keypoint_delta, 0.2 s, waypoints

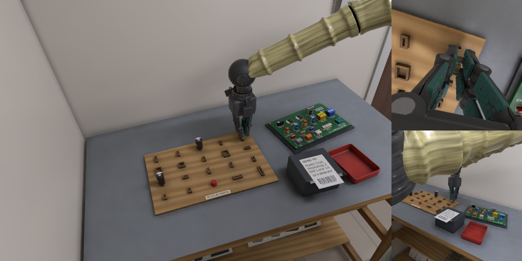R 103 712 810, 1 100 0, 96 -1 27, 10. Base. Camera 766, -6 65 75, 100 9 0

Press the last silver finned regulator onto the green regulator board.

R500500500509499503490500497 B500500500
